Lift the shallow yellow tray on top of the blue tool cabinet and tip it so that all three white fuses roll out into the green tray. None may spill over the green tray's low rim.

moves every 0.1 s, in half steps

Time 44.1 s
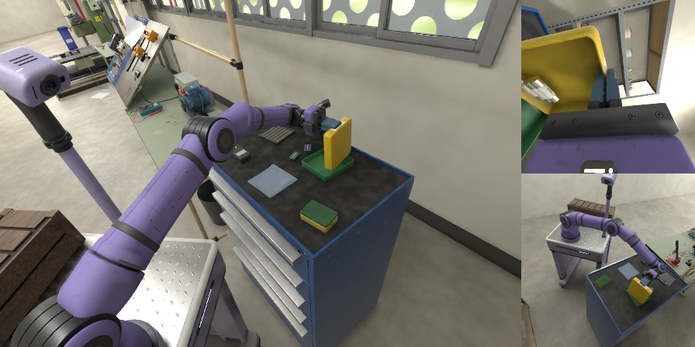C540 R545620437573493432495400505002e454586390

R478496517486500483500
R481496512488500485500
R487496508491498489500
R490498503
R494498501498500498500
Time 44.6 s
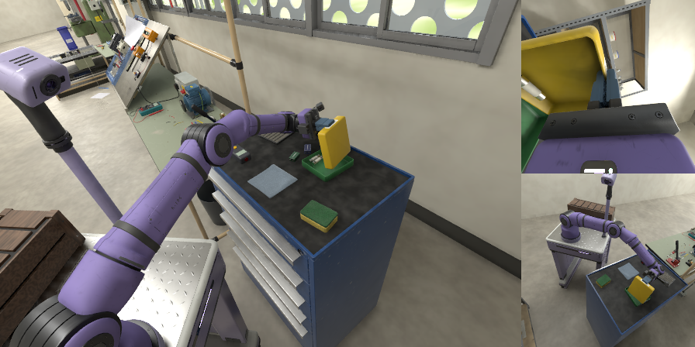C540 R542620441572478434484402515002e451592393

hold
hold
hold
hold
hold
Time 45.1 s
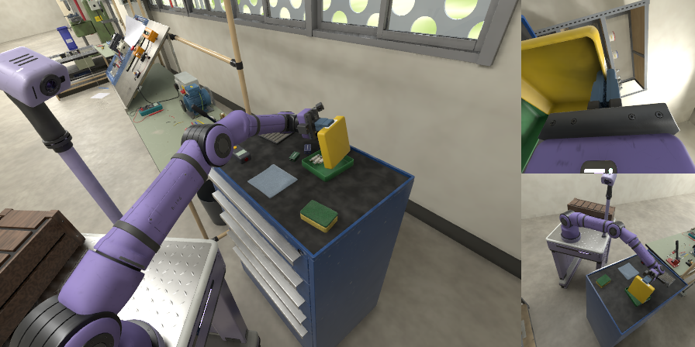C540 R541620441572478434484403515002e451593393

hold
hold
hold
R501496494502500504500
R507496487507500507500
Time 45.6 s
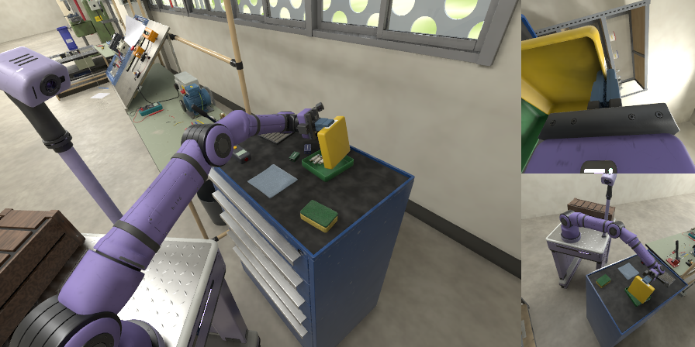C540 R542620441572479434485402515002e451592393

R518494478516502514500
R525496471523504522500
R526494467525504525500
R526496467525506527500
R524496467527510525500
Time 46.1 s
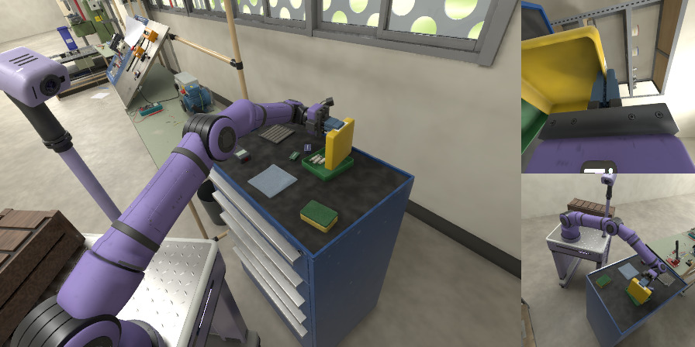C540 R549620434571506430505400496002e457583387

R522498465527512525500
R518500466527514523500
R516502464527516521500
R510506463527518521500
R506506463526520519500
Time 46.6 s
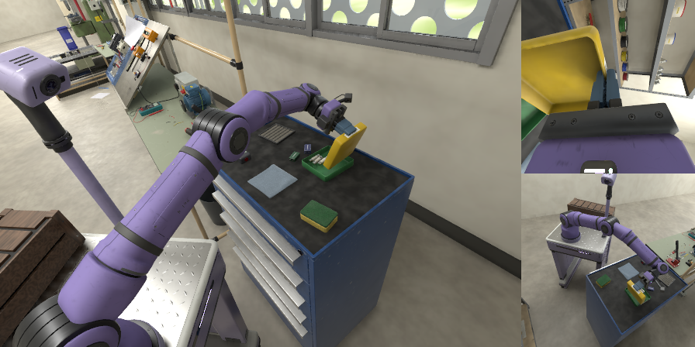C540 R554621425556538427523408469002e465578379

R504510463526522517500
R500512466524522515500
R498514466524524515500
R496514468526526513500
R495516470525526509500
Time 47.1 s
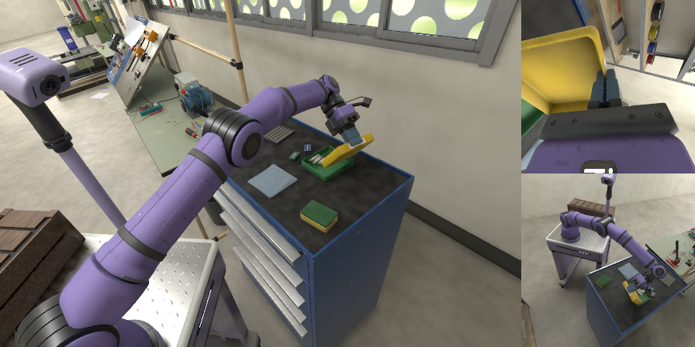C540 R555625416532562429526422443002e473576372

R493516471525526509500
R491516473525528507500
R491516475525528507500
R491516477523528505500e528486461
R491518477523530503500
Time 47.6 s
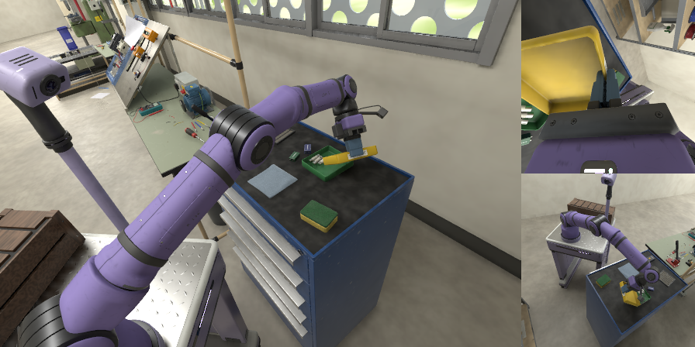C540 R553631409510579440513439422002e480571362

R492520479524530501500
R490518483522530501500
R490518485522532499500
R492518485522532497500
R492518487520530498500
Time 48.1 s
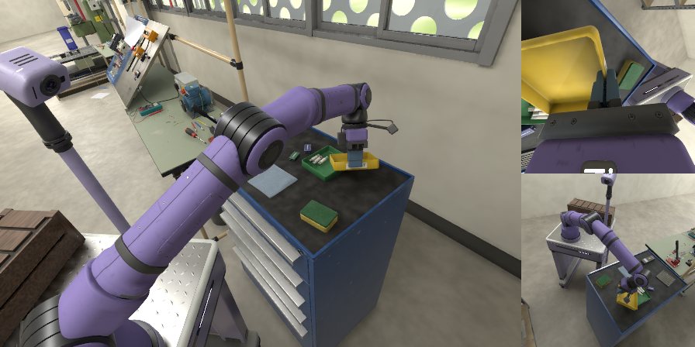C540 R552637405495590457488457411002e485566352

R492518487520532496500
R495518489519534494500
R495516491519532494500
R495518491519532492500
R495518493517532492500
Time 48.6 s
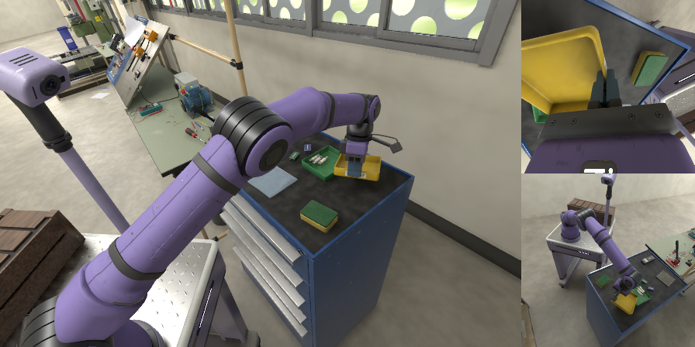C540 R550643402489597477459474413002e486559344

R495518494515532492500
R498516496515534490500
R498518496515534488500
R498520496513534488500
R498520498513532488500
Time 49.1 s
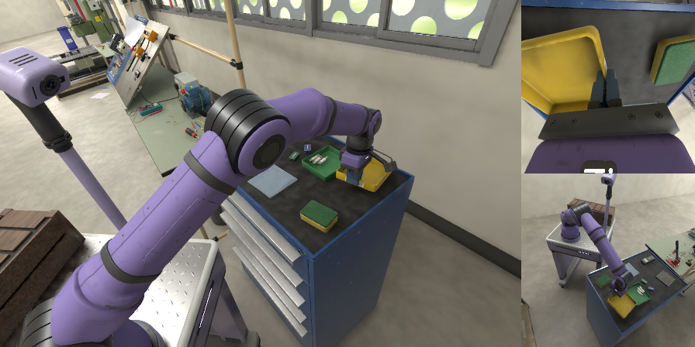C540 R550649401493600493431490428002e485554339

R500524500511530489500
R500532500509524489500e502500496
R498540500505516493500
R498540498
R498532500
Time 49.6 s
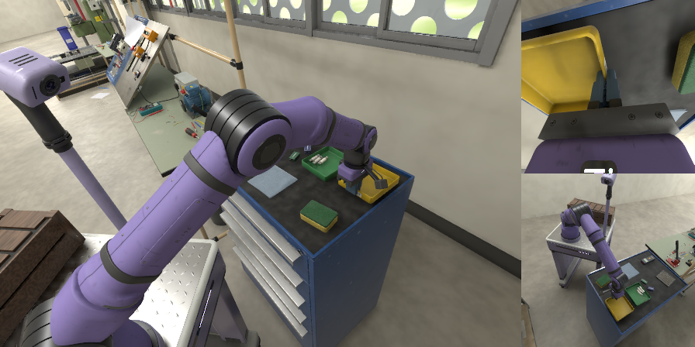C540 R551658401499600500418499442002e486555339

R498522500500500498500
R498510500
hold
hold
R498500498500500500513
